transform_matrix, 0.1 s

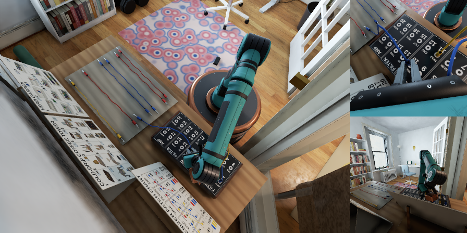R 680 70 128, -40 -49 -78, -77 64 -1, 12. Base. Camera 1005 149 1113, -39 -23 -89, -60 79 6
matrix: -0.502 -0.769 -0.395 0.680 -0.596 0.639 -0.487 0.070 0.627 -0.009 -0.779 0.128; gripper: 0.012
base: 0.000 0.000 0.000

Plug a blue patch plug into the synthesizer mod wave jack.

matrix: -0.502 -0.770 -0.395 0.681 -0.598 0.638 -0.485 0.069 0.625 -0.007 -0.781 0.126; gripper: 0.000
